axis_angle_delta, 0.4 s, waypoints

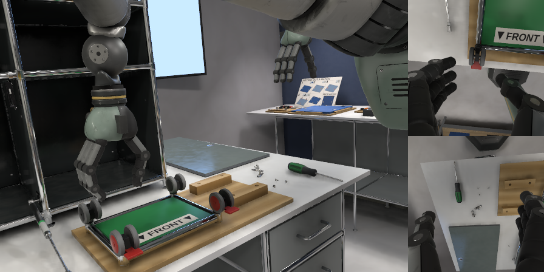R 455 -168 346, 0 0 -100, 0 100 0, 126, tips 0 -75 145, 23 74 147, 0 74 147, -23 74 147. L 435 435 187, 2 5 -100, 0 -100 -5, 62, tips 0 41 145, 23 -39 147, 0 -39 147, -23 -39 147. Base. Camera -124 651 371, 78 -60 -19, -62 -78 -9

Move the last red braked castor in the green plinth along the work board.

right position: 0.0 0.0 0.0; rotation: 0.48 -0.87 -0.04 0.1
left position: -0.1 0.1 0.4; rotation: -0.44 0.90 -0.04 0.8; gripper: 6.2; thumb: 0.0 0.0 -0.1; index: 0.0 0.0 0.0; middle: 0.0 0.0 0.0; ring: 0.0 0.0 0.0
base: 0.0 0.0 0.0
